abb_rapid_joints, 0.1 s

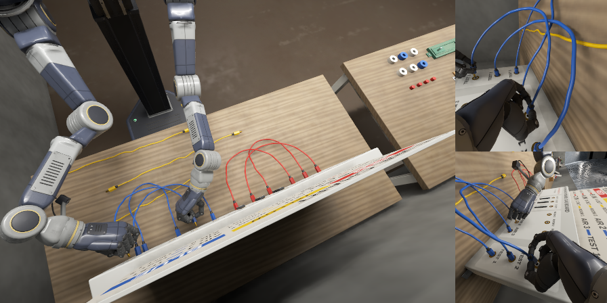R joints -6 70 42 49 10 -88 -123, 732 -188 214, 67 1 -74, -1 100 0, 1, tips 16 35 106, 24 56 107, 7 45 63, -10 43 56, -22 41 51. L joints -17 47 14 47 33 -48 -115, 727 -3 66, 77 1 -64, -1 100 0, 3, tips 18 -33 107, 19 -58 109, 7 -45 62, -10 -43 56, -22 -42 51. Torso joints 573. Base. Camera 742 43 868, -24 20 -95, 39 92 9
T_ROB_R: MoveAbsJ [-6.0,69.8,41.7,48.9,10.0,-88.5,-123.3], vmax, fine, tool0;
T_ROB_R: g_MoveTo 0.9;
T_ROB_R: Set_thumb [16.3,34.8,105.8];
T_ROB_R: Set_index [23.6,56.4,107.1];
T_ROB_R: Set_middle [6.6,45.0,62.7];
T_ROB_R: Set_ring [-10.2,43.0,55.7];
T_ROB_R: Set_little [-22.0,41.4,50.7];
T_ROB_L: MoveAbsJ [-17.4,47.3,13.5,46.9,32.6,-48.5,-115.3], vmax, fine, tool0;
T_ROB_L: g_MoveTo 3.1;
T_ROB_L: Set_thumb [17.8,-33.5,106.8];
T_ROB_L: Set_index [18.7,-57.7,108.7];
T_ROB_L: Set_middle [6.6,-45.4,62.0];
T_ROB_L: Set_ring [-10.0,-43.5,55.7];
T_ROB_L: Set_little [-21.8,-41.8,50.9];
Set_torso [573.2];
Set_base [0.0,0.0,0.0];

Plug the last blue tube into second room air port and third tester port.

T_ROB_R: MoveAbsJ [-5.4,70.6,41.4,47.3,9.5,-88.4,-122.9], vmax, fine, tool0;
T_ROB_R: g_MoveTo 0.0;
T_ROB_R: Set_thumb [20.3,46.9,99.7];
T_ROB_R: Set_index [20.7,44.5,99.3];
T_ROB_R: Set_middle [6.6,45.0,62.8];
T_ROB_R: Set_ring [-10.3,43.1,55.7];
T_ROB_R: Set_little [-21.5,41.9,50.6];
T_ROB_L: MoveAbsJ [-17.2,47.7,13.5,46.2,32.8,-48.2,-115.6], vmax, fine, tool0;
T_ROB_L: g_MoveTo 0.0;
T_ROB_L: Set_thumb [18.9,-46.7,99.2];
T_ROB_L: Set_index [21.2,-43.7,99.8];
T_ROB_L: Set_middle [6.6,-44.7,61.7];
T_ROB_L: Set_ring [-10.1,-43.6,55.6];
T_ROB_L: Set_little [-21.4,-41.7,50.9];
